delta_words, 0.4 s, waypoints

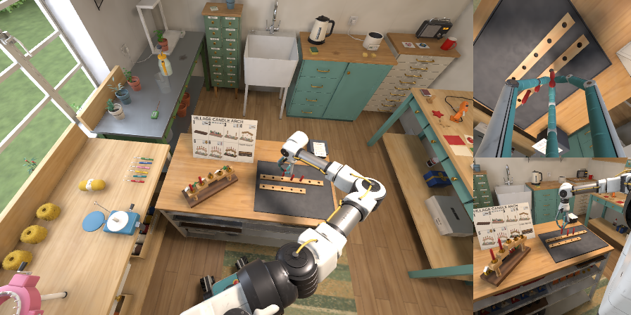R 297 1050 606, 0 100 1, -16 -1 99, 10, tips 0 -11 200, 10 6 200, -10 6 200. Base. Camera 1175, 0 83 56, 100 0 0

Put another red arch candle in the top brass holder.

R left 69 up 124 near 12 tipaway 0 close 10t500505498i494496498m506496498 B500500500
